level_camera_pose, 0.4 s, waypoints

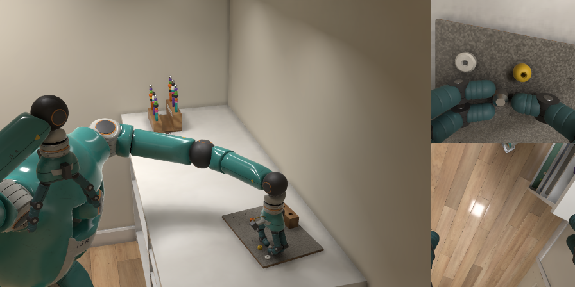R -331 606 924, -1 100 0, 72 0 70, 126, tips 0 -75 146, 12 74 147, -12 74 147. L 171 962 1260, -2 100 1, -52 -1 85, 14, tips 0 16 129, 12 -15 131, -12 -15 130. Base. Camera 1772, 0 43 90, 100 0 0
R417652481499600500572500570126t500500500i500500500m500500500 L543740565498600501448499585014t500500500i500500500m500500500 B500500500

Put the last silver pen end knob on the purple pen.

L543741565498600501448499586006t500495500i500504500m500504500
